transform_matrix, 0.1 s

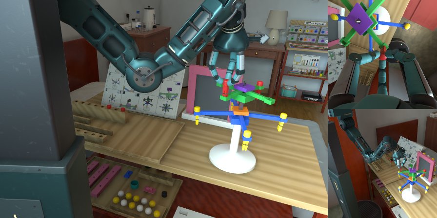R 192 -468 1110, 9 -4 -100, -87 49 -10, 15, tips 0 -15 151, 14 8 151, -13 8 152. Base. Camera -529 -294 1340, 91 1 -42, 3 -100 3
matrix: -0.487 -0.868 0.092 0.192 -0.873 0.486 -0.036 -0.468 -0.013 -0.097 -0.995 1.110; gripper: 0.015; thumb: 0.000 -0.015 0.151; index: 0.014 0.008 0.151; middle: -0.013 0.008 0.152
base: 0.000 0.000 0.000

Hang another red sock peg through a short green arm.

matrix: -0.487 -0.868 0.092 0.192 -0.873 0.486 -0.036 -0.468 -0.013 -0.098 -0.995 1.101; gripper: 0.001; thumb: 0.000 -0.004 0.145; index: -0.001 0.000 0.142; middle: 0.003 0.000 0.143
